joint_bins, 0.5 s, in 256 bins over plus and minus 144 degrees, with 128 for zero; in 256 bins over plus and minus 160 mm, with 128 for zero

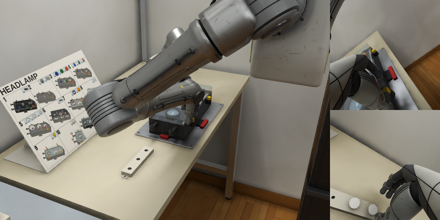R joints 27 59 -57 100 19 -55 76, 624 -380 82, -1 0 -100, 98 -21 0, 40, tips 14 23 134, 26 79 136, 7 79 135, -11 43 71. L joints 49 25 -95 115 28 -43 25, 353 -125 73, 0 -5 -100, -1 100 -5, 1, tips 18 -39 121, 20 -63 122, 7 -49 68, -11 -47 61. Torso joints 890. Base. Camera -32 906 694, 38 -80 -47, -90 -43 -1

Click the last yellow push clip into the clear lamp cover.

128 128 128 128 128 128 128 98 128 128 128 128 128 128 128 128 128 128 128 128 129 127 128 129 129 125 129 0 128 128 127 128 128 128 128 128 128 128 128 128 128 128 128 128
